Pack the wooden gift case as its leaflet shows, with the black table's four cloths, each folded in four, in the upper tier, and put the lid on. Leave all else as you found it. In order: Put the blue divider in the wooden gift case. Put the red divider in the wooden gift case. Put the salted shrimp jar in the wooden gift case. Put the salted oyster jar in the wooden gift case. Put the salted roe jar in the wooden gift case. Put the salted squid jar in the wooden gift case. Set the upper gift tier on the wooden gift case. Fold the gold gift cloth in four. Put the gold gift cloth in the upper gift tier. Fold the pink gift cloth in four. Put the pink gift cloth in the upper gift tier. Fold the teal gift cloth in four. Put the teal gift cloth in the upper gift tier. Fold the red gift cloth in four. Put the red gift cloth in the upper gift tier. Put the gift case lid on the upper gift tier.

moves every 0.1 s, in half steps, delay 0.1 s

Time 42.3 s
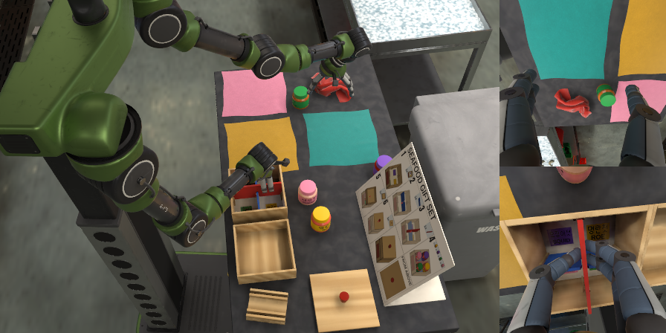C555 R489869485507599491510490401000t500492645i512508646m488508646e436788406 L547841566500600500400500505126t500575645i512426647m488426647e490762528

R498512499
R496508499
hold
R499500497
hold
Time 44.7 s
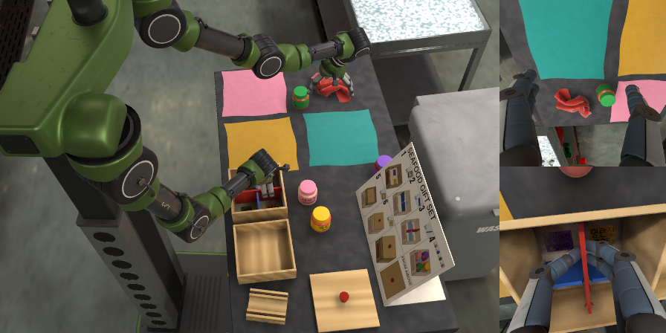C555 R489877486507599491510490401001t500491644i512509646m488509646e438787409 L547841566500600500400500505126t500575645i512426647m488426647e490761528

R496498499t500497500i500503500m500503500
R496496499t500496500i500504500m500504500
Rt500490500i500508500m500508500
Rt500492501
R499498497
Ri500502500m500502500
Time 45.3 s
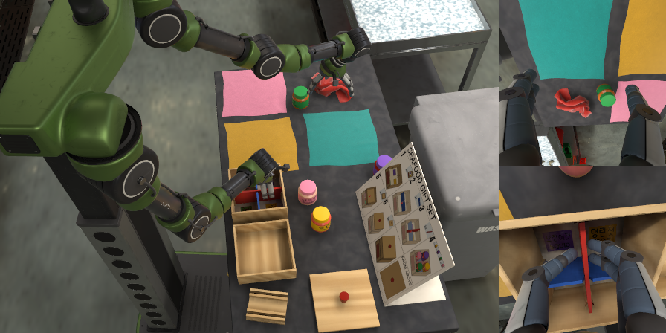C555 R489877486507599491510490401018t500482645i512517647m488517647e438787409 L547841566500600500400500505126t500575645i512426647m488426647e490762528

hold
R498498499
R498488499
R498476499
R500458500502498501500
R504442501504496501500
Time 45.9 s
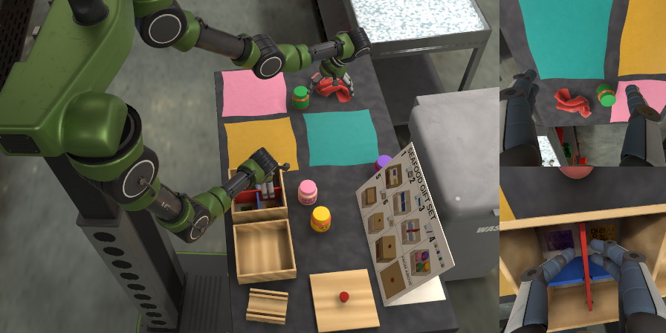C555 R489875486507599491510490401022t500480645i512519647m488519647e438787408 L547841566500600500400500505126t500575645i512426647m488426647e490762528

R508436503506496502500
R510440502506494502500
R506460500
hold
hold
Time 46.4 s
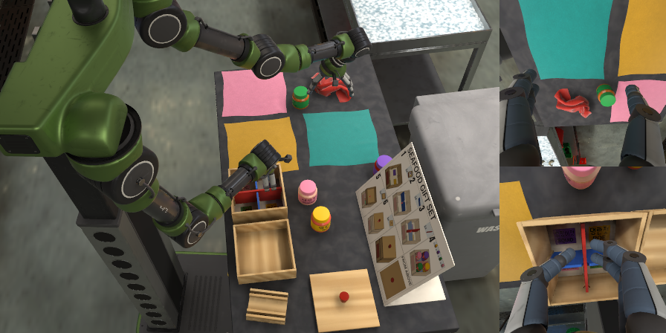C555 R491864487506600495513494401022t500480645i512519647m488519647e437788406 L547841566500600500400500505126t500575645i512426647m488426647e490762528

hold
hold
R505500498502498501500t500491500i500508500m500508500
R513500499501496503500t500483500i500517500m500517500
R530500498501492503500t500476500i500524500m500524500
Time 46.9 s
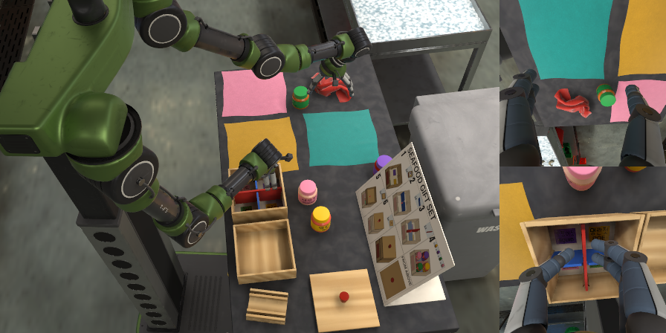C555 R491863487506600495514494401025t500479646i512520647m488520647e437788406 L547841566500600500400500505126t500575645i512426647m488426647e490762528

R542500501501486503500i500518500m500518500
R555498501503482503500
R561498501503480503500
R566498501505480504500
R566500501503480503500
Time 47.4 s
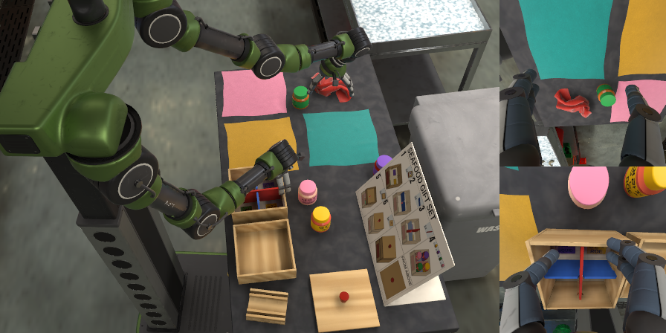C555 R502864487504600497525496403071t500455646i512543647m488543647e444786410 L547841566500600500400500505126t500575645i512426647m488426647e490762528

R566500501502480505500
R565500503502482505500
R561500501502482505500
R557504502503484503500
R547508500501486503500
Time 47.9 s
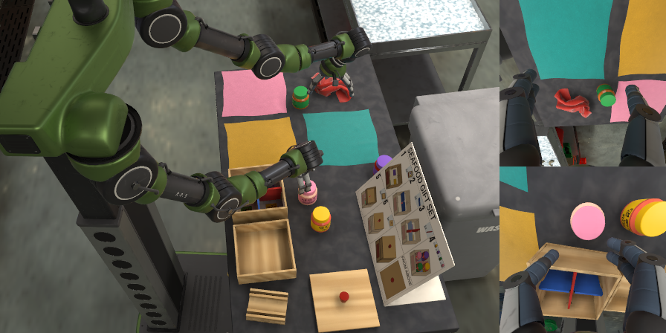C555 R516864487501600499539499408072t500455646i512543647m488543647e459778418 L547841566500600500400500505126t500575645i512426647m488426647e489762528

R536512500
R523516500500496500500
R515518499
R507516498
R503510497
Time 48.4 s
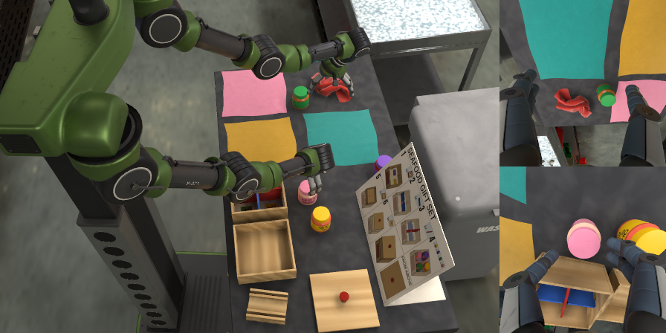C555 R523868488500600500543500410072t500455646i512543647m488543647e472767426 L547841566500600500400500505126t500575645i512426647m488426647e489762528

hold
hold
hold
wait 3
R495498496500504500500t500503500i500498500m500498500
R495498496500508500500t500512499i500491499m500491499
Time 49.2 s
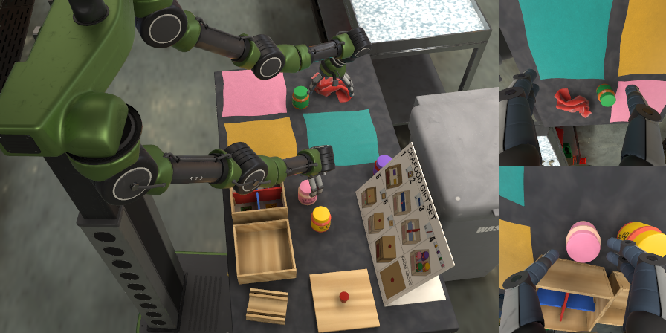C555 R524869488500600500543500410072t500455646i512543647m488543647e476762429 L547841566500600500400500505126t500575645i512426647m488426647e489762528

R495502496500518500500t500503500i500497500m500497500
R495504496500526500500t500514498i500488499m500488499
R495508496500534500500t500497500i500502500m500502500
R495510496503538499500
R494510498501540498500
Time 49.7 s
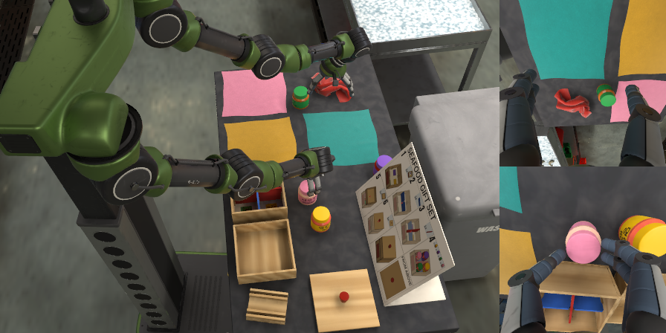C555 R524870488499600500533500406053t500466645i512535646m488535646e472767426 L547841566500600500400500505126t500575645i512426647m488426647e489762528

R494512498501540498500
R496510499500538500500
R497508497500536500500
R497506497500528500500
R497504497501520498500
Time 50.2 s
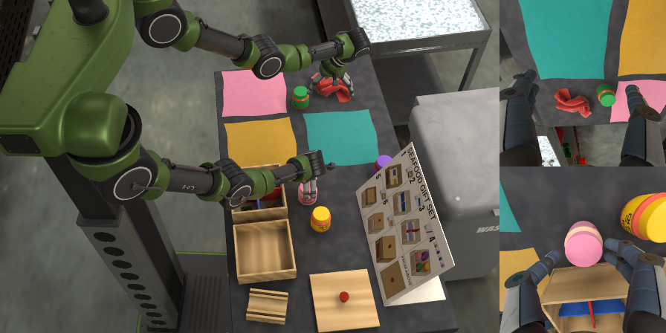C555 R523873488499600500505500400064t500459645i512540646m488540646e467772423 L547841566500600500400500505126t500575645i512426647m488426647e489762528

hold
hold
hold
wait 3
R497496497
hold
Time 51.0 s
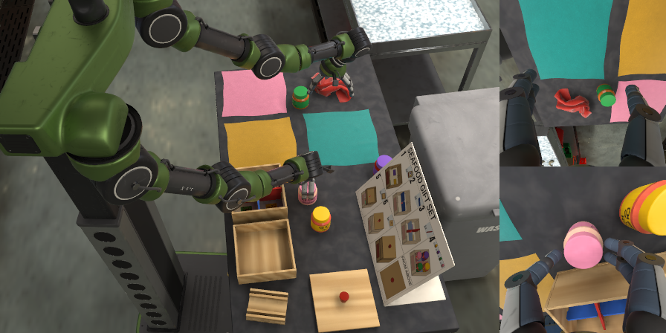C555 R523874488500600500494500400064t500459645i512540646m488540646e465773423 L547841566500600500400500505126t500575645i512426647m488426647e489762528

hold
hold
Rt500505500i500495500m500495500
hold
Rt500505500i500495500m500495500
Rt500505500i500495500m500495500
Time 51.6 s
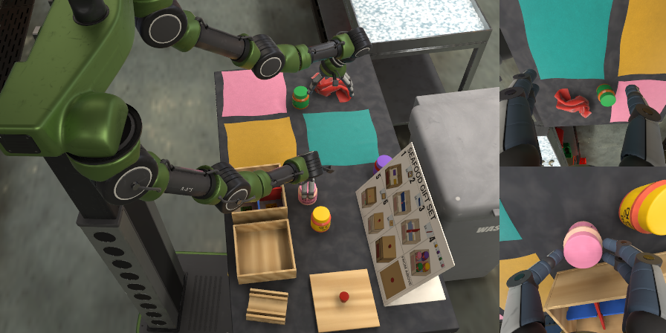C555 R523874487500600500494500400057t500463645i512537646m488537646e465773422 L547841566500600500400500505126t500575645i512426647m488426647e489762528

Rt500505500i500495500m500495500
Rt500505500i500495500m500495500
Rt500499500i500501500m500499500
Rt500510498i500492499m500493499
Rt500522494i500484497m500484497
Rt500530489i500477494m500477494
hold
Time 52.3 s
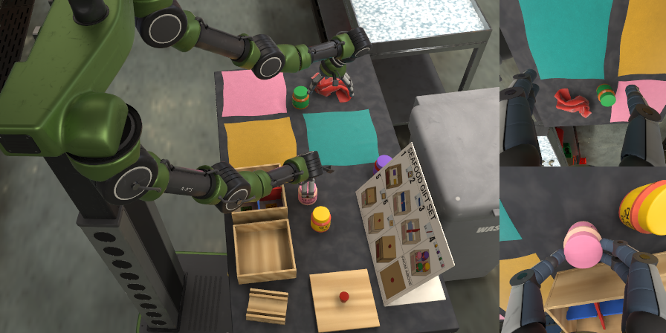C555 R523874488500600500494500400047t500468645i512532646m488532646e465773422 L547841566500600500400500505126t500575645i512426647m488426647e489762528

Rt500528490i500476493m500476493
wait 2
R497490497
R497484497
R496470499
R496456499500498500500
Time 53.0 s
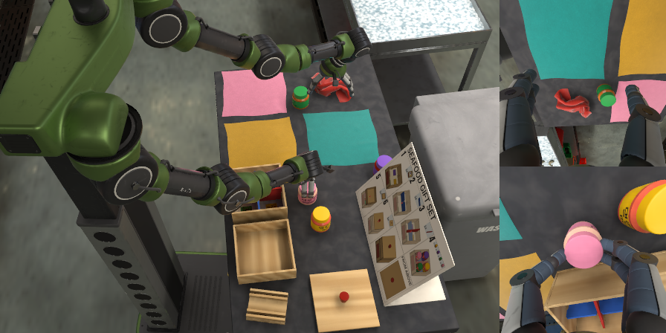C555 R523873487500600500494500400046t500469644i512532646m488532646e464774422 L547841566500600500400500505126t500575645i512426647m488426647e489762528

R494438498500494500500
R494422498500488500500
R490412498500482500500
R487406500500478500500
R477414500500474500500
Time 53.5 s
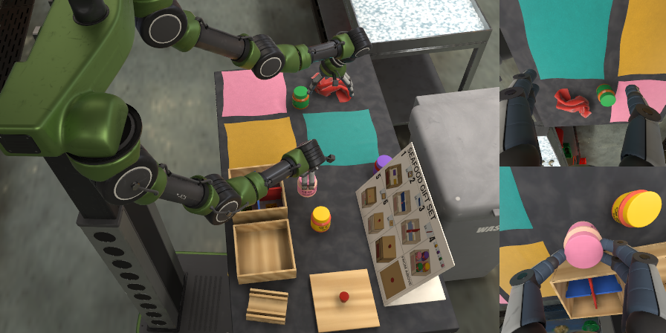C555 R522859488500600500501500400046t500469644i512532646m488532646e458779417 L547841566500600500400500505126t500575645i512426647m488426647e489762528

R463426501500472500500
R441450504500468500500
R423470506499464502500
R411486505499462502500
R404492507499460502500
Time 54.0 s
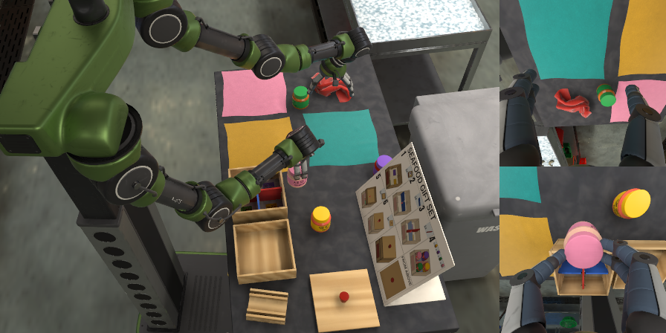C555 R512847489500600500524500403046t500469644i512532646m488532646e452782414 L547841566500600500400500505126t500575645i512426647m488426647e489762528

R402496506500460500500
R402496506500460500500
R402496506500460500500
R402496506499460502500
R401496508499460502500
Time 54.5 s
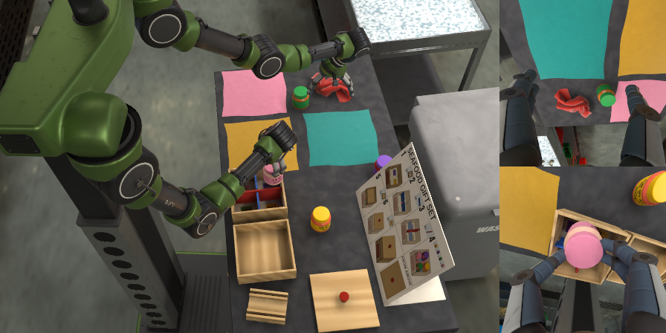C555 R494846491501600500548500413046t500469644i512532646m488532646e444786411 L547841566500600500400500505126t500575645i512426647m488426647e489762528

R403496509501460503500
R410500507502464501500
R419504504500468500500
R435510504500474500500
R450514503500480500500
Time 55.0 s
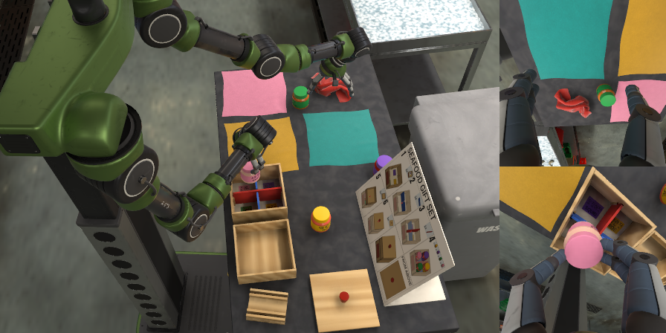C555 R473847494500600500572500431046t500469644i512532646m488532646e437787409 L547841566500600500400500505126t500575645i512426647m488426647e490762528

R468514501499488502500
R480510501
R489504500502496501500
R494500500502498501500
hold
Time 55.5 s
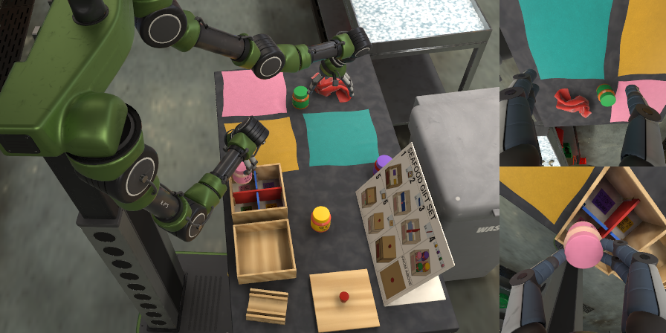C555 R467849494500600500578500437046t500469644i512532646m488532646e436788409 L547841566500600500400500505126t500575645i512426647m488426647e490762528

R499498497
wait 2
R499502497
R499510497
R499522497
R498534499
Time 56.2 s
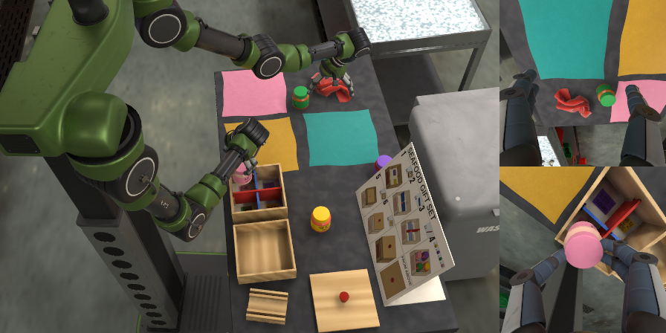C555 R467850494499600500578501437046t500469644i512532646m488532646e436788409 L547841566500600500400500505126t500575645i512426647m488426647e490762528

R496544499
R497550497
R497552497
R499552497499500497500
R499550497
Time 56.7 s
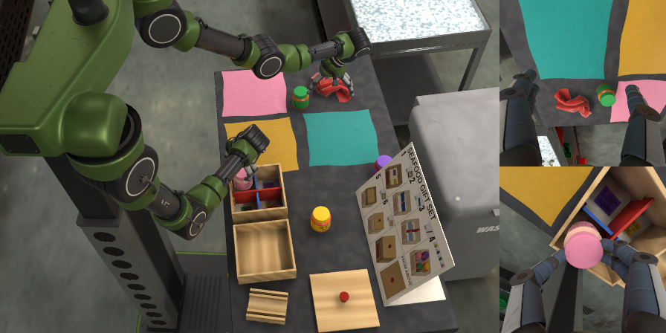C555 R467859494499600500578501437046t500469644i512532646m488532646e436787411 L547841566500600500400500505126t500575645i512426647m488426647e490762528

R499544497
R499536497
R499528497t500527492i500475493
R499520497
R499514497
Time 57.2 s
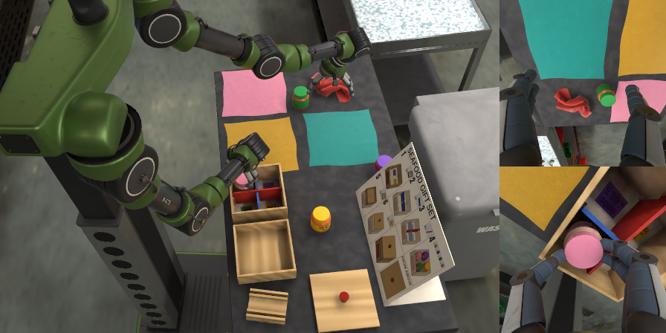C555 R467869494500600499578499437046t500469644i512532646m488532646e438786413 L547841566500600500400500505126t500575645i512426647m488426647e490762528

R498508499
R498506499
hold
hold
hold
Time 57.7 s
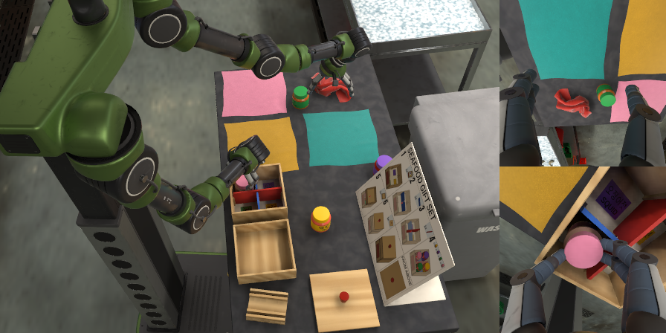C555 R467872494500600499578499437046t500469645i512532646m488531646e438786414 L547841566500600500400500505126t500575645i512426647m488426647e490762528

Rt500521494i500481495m500482495
R497498497t500507499i500493499m500494499
Rt500499500i500501500m500501500
Rt500498500i500502500m500502500
Rt500498500i500503500m500503500
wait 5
R498496499 L498502499500498496500t500491500i500509500m500509500
R498494499 L497508501500496489500t500488500i500512500m500512500
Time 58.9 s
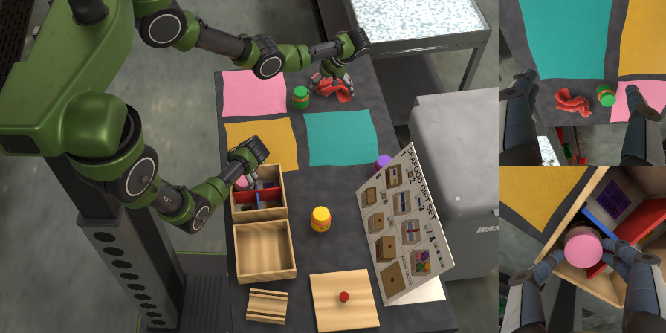C555 R467872494500600500578499437053t500465645i512535647m488535646e438786414 L547841566500600500400500505126t500575645i512426647m488426647e490762528

R499490497 L496520505501494481500t500489500i500511500m500511500
R499484497 L495530509501490473500t500489500i500511500m500511500
R499474497t500499500 L493536512501484468500t500489500i500511500m500511500
R499464497 L493534514501478468500t500489500i500511500m500511500
R500446496 L490528516503472475500t500489500i500511500m500511500
